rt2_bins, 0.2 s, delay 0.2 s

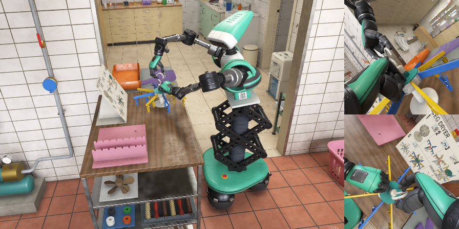R 535 -14 219, -31 -16 -94, 84 42 -35, 31, tips 15 24 124, 23 70 125, 7 69 125, -10 40 66, -22 39 60. L 511 11 115, 44 -57 -69, -42 55 -72, 0, tips 21 -44 80, 17 -47 124, 6 -44 74, -10 -40 66, -22 -39 60. Base. Camera 426 1740 907, 2 -87 -49, -100 0 -4

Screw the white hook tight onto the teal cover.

0 129 127 128 129 128 44 174 128 128 128 128 128 128 128 128 128 128 128 128 128 128 128 128 128 128 128 128 128 255 128 128 128 128 128 128 128 128 128 128 128 128 128 128 128 128 128 128
